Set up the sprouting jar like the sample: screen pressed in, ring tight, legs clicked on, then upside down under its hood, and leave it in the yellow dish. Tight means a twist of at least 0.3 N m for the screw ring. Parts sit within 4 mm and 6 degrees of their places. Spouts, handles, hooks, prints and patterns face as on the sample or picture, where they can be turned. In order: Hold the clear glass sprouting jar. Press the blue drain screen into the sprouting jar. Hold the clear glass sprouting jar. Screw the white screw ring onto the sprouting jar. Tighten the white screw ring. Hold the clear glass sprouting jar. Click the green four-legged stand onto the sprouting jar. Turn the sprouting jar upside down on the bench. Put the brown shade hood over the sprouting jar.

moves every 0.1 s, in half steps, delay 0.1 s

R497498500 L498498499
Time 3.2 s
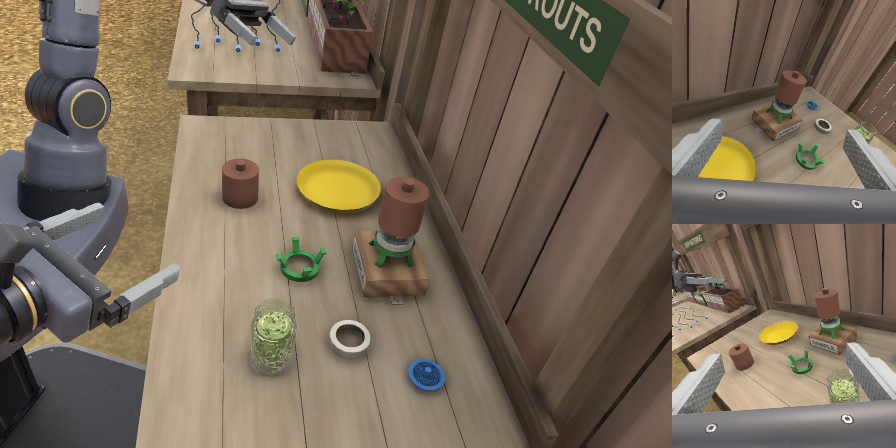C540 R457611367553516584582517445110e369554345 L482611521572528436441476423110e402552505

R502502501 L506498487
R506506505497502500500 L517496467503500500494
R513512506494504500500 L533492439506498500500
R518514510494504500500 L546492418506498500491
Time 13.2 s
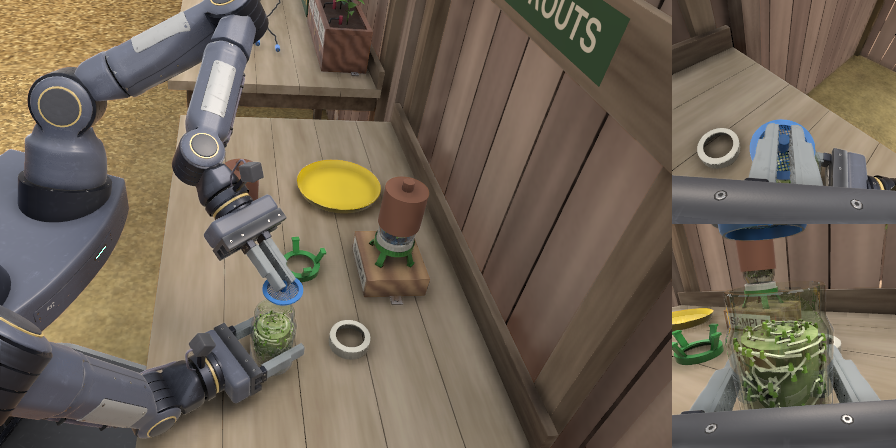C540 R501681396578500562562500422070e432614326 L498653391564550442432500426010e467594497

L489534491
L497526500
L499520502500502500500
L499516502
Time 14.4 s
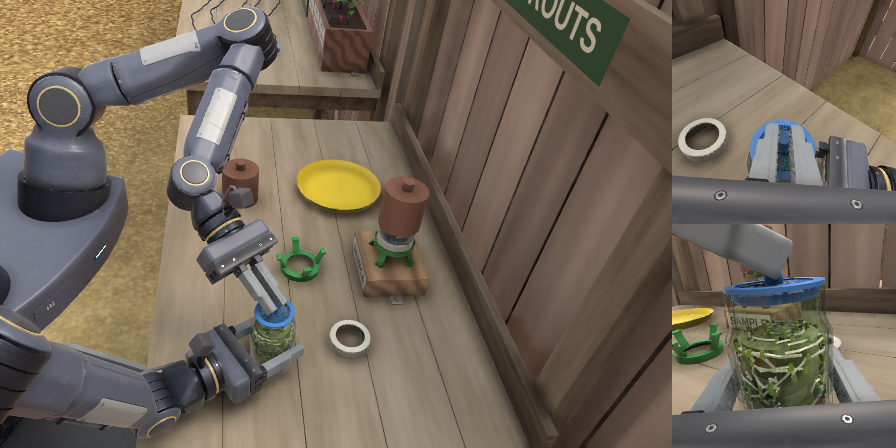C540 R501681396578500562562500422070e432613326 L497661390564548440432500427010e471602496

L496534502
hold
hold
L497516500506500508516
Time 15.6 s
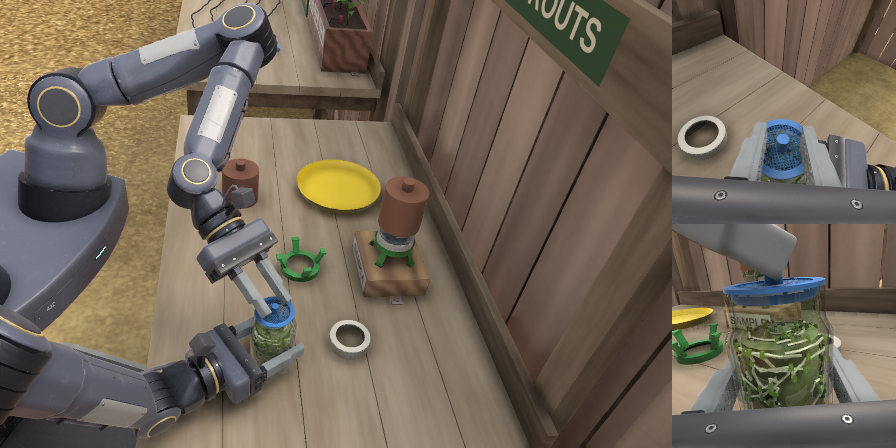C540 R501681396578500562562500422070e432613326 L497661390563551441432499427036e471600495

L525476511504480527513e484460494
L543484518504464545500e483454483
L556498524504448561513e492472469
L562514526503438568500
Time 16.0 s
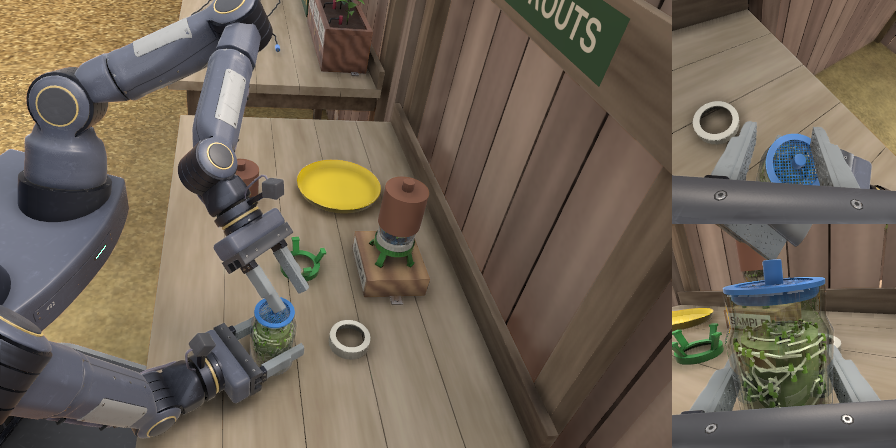C540 R501681396578500562562500422070e432613326 L506658393558570458455485412062e468593492

L559528526504434569512
L558538528506430568500
L555544525507430563513
L549550523510432556500
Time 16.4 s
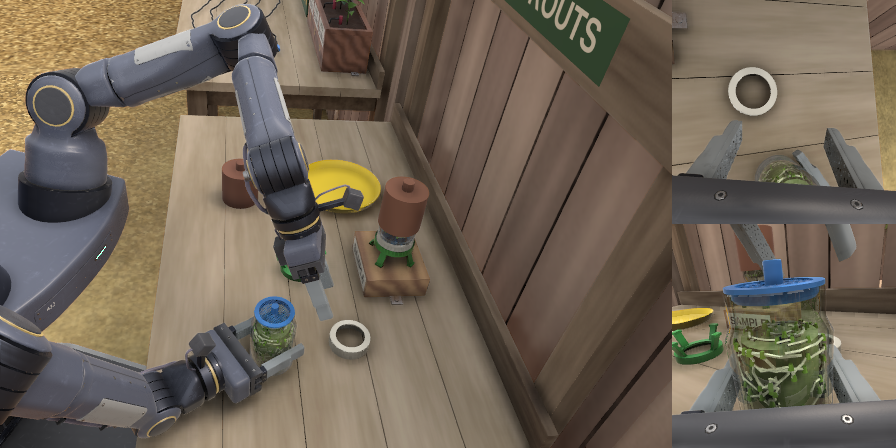C540 R501681396578500562562500422070e432613326 L518665398531594484511480403087e473600481

L547556522511434552500
L540554518509444542504
L530548515507458529500
L518534510507474516500
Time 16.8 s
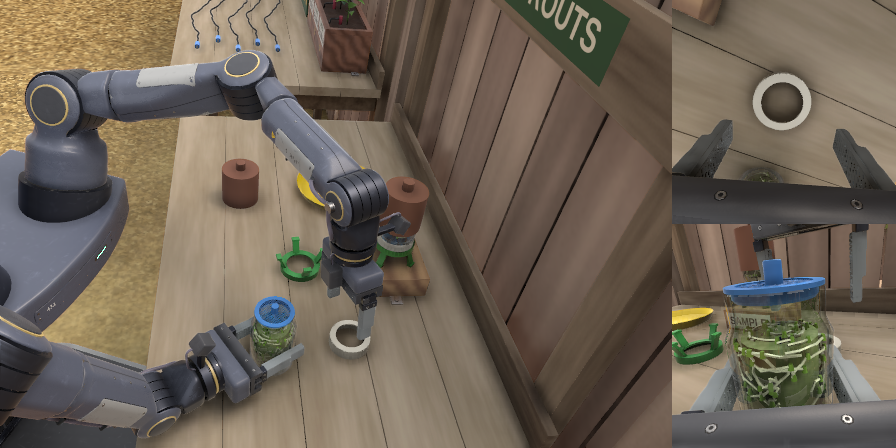C540 R501681396578500562562500422070e432613326 L526675402505600497550495413091e476610468

L508518506504488508500
L503506503500494503500
L502500504500498500500
hold
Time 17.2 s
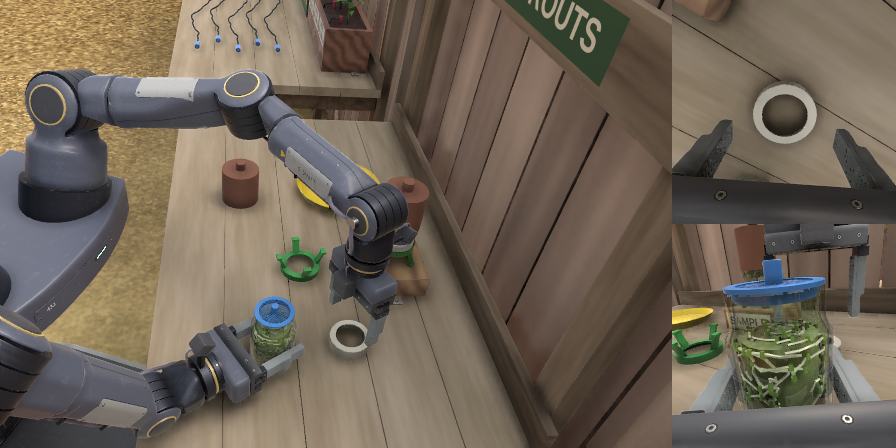C540 R501681396578500562562500422070e432613326 L528679402499600500558500418091e476615461

hold
L499512502
L499528502500500500497
L499544502
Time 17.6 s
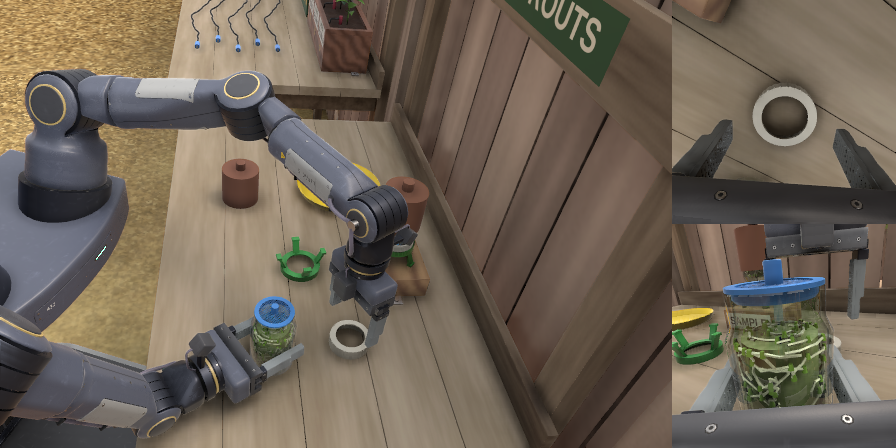C540 R501681396578500562562500422070e432613326 L528682402499600500557500418091e476617461

L499552502
L497546500
L497534500
L499516502500500497500
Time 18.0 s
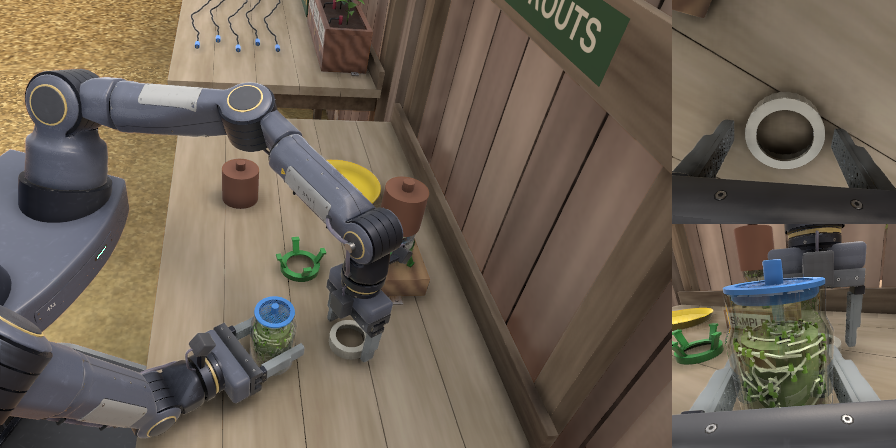C540 R501681396578500562562500422070e432613326 L528691402499600500557501418088e477621461

hold
hold
L497498500500500500460
L497498500500500500460
L499498502500500500460
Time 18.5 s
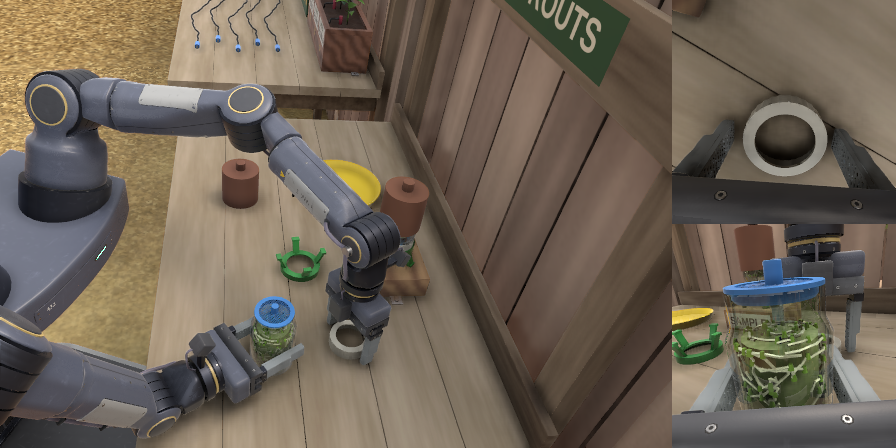C540 R501681396578500562562500422070e432613326 L528692402500600500557500418088e477622461

L499498502500500500460
L499500502500500500460
L497500500500500500490
L497496500500500500490
L497480500500500500490
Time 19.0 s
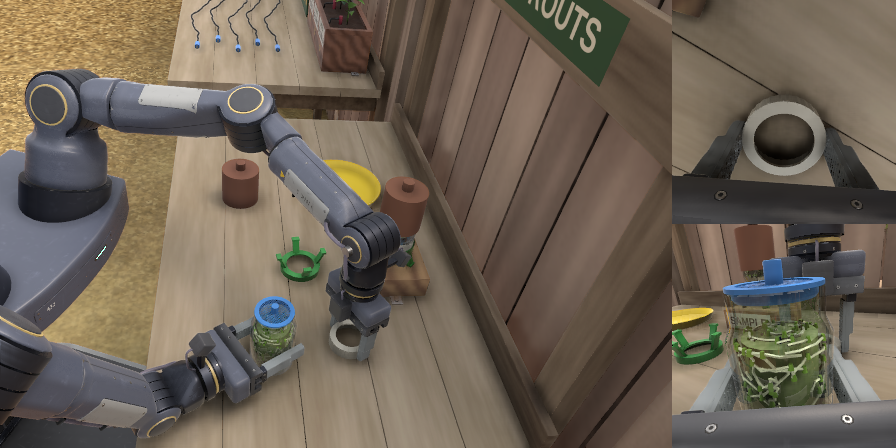C540 R501681396578500562562500422070e432613326 L528692402500600500557500418069e477622461

L497456500
L491430498500498500500
L485410496500496500500
L477404493500492500500
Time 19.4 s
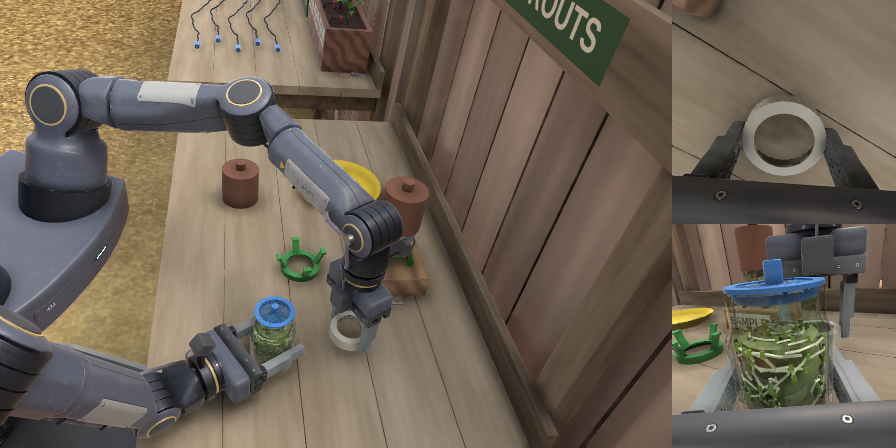C540 R501681396578500562562500422070e432613326 L527682402500600500558500419069e476615462

L468404491500490500500
L456412487500486500500
L443420481499482502500
L428438476499476502500e488462511
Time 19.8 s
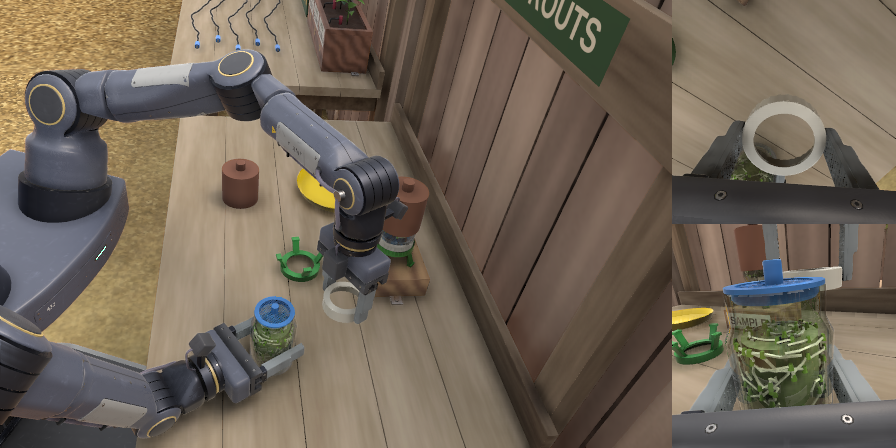C540 R501681396578500562562500422070e432613326 L520663399500600500565500424069e473603463

L417458474500472500500
L411484472500470500500
L415506473502472501500
L434518479500478503500
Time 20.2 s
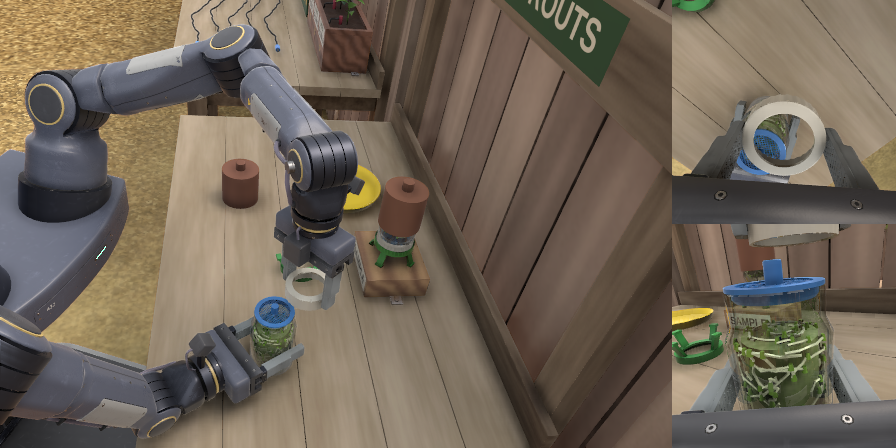C540 R501681396578500562562500422070e432613326 L505656395501600500577499436069e471598466

L459520486499488502500
L481514495500494500500
L491508498500496500500
L496502499
